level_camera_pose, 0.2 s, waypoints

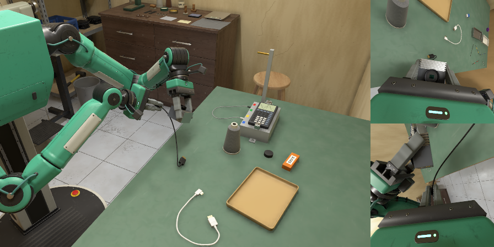R -97 552 906, 69 49 53, -36 87 -34, 8. L -2 560 857, 14 76 -63, -52 -49 -70, 60. Camera 1501, 0 57 82, 100 0 0
R476638476569549553464587466008 L499640464514576437448451430060

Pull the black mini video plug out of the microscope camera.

R474637475567549556468587462000 L502642465515577438444456430050
